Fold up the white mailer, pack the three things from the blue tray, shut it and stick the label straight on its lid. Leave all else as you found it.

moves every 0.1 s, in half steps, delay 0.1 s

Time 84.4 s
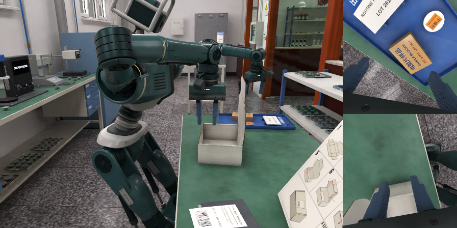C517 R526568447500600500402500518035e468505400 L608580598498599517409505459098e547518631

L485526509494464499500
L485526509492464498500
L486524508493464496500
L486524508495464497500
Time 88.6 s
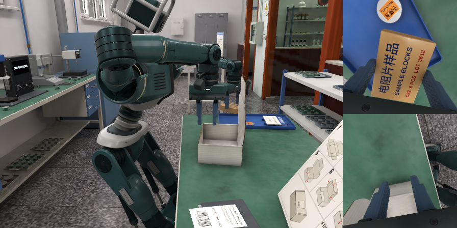C517 R526568447500600500402500518035e468505400 L578593587501600500417501444076e531530645

L461480469500538500500
L460480466500538500500
L460482466500538500500
L459482468500538500500
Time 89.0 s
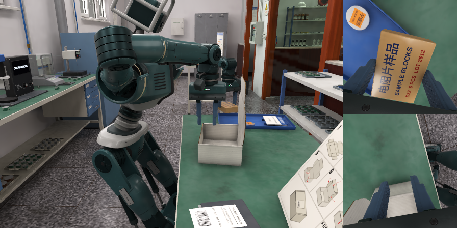C517 R526568447500600500402500518035e468505400 L569590579500600500404500470076e532529645

L461482469500538500500e510484492
L461482469500538500500
L461482464500538500500
L463484456499534502500
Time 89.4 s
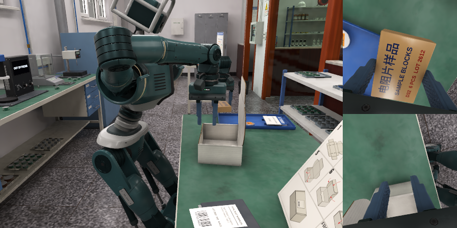C517 R526568447500600500402500518035e468505400 L561587572501600500400501499076e535527643

L468486445499526502500
L475490430500518500500
L480492415500512500500
L484494403500506500500
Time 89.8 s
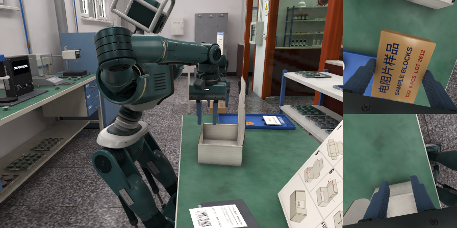C517 R526568447500600500402500518035e468505400 L554585559500600500401500517076e544522635

L488494394
L487496391e562470383
L487496391e550474380
L490494390e538484380
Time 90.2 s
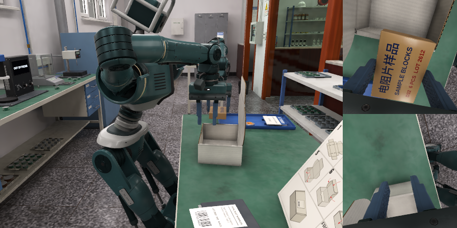C517 R526568447500600500402500518035e468505400 L551585536500600500402500519076e559515612

L490496390e527488383
L490496390e517492384
L489496392e509496390
L489502395e502506393
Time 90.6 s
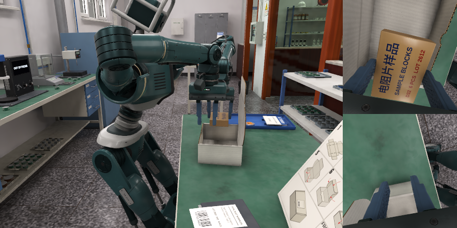C517 R526568447500600500402500518035e468505400 L549585512500600500402500519076e566512586

L493514409e497512406
L497542437e499526433
L501570463e501538453
L504586486
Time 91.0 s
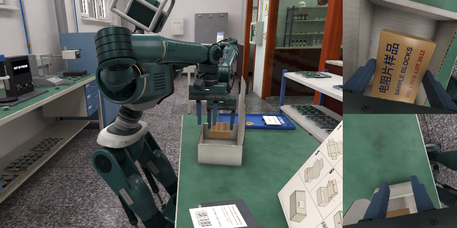C517 R526568447500600500402500518035e468505400 L547592495500600500402500519076e566516566

L505590496
L503574502
L503552502500500500516
L502526501
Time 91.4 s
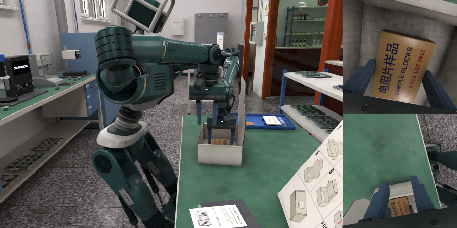C517 R526568447500600500402500518035e468505400 L547611494500600500402500519076e567528561

hold
hold
hold
hold
L499448502e499466509
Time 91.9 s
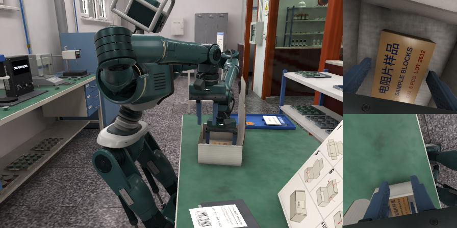C517 R526568447500600500402500518035e468505400 L547612494500600500402500519092e567529561

L499398506e497438520
L499390521e497434536
L502414543502500501478
L508446575
